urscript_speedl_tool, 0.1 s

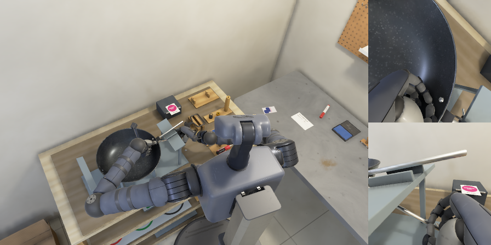R -25 1389 977, -68 73 -11, -44 -28 85, 0, tips 18 42 105, 19 56 107, 7 45 63, -11 43 56, -22 42 51. L -130 1313 898, 67 52 53, 67 -73 -14, 0, tips 17 -35 106, 19 -53 108, 6 -44 66, -10 -41 59, -21 -41 53. Base. Camera 1478, 1 78 62, 100 -2 0

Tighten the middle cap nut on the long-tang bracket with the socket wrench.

speedl(in_tool([0.000, 0.000, 0.000, 0.00, 0.00, 0.00]), a=5) # right
rq_move(255) # right
set_thumb([0.000, 0.000, 0.000]) # right
set_index([0.000, 0.000, 0.000]) # right
set_middle([0.000, 0.000, 0.000]) # right
set_ring([0.000, 0.000, 0.000]) # right
set_little([0.000, 0.000, 0.000]) # right
speedl(in_tool([0.000, 0.000, 0.000, 0.00, 0.00, 0.00]), a=5) # left
rq_move(255) # left
set_thumb([0.000, 0.000, 0.000]) # left
set_index([0.000, 0.000, 0.000]) # left
set_middle([0.000, 0.000, 0.000]) # left
set_ring([0.000, 0.000, 0.000]) # left
set_little([0.000, 0.000, 0.000]) # left
set_base([0.000, 0.000, 0.00])
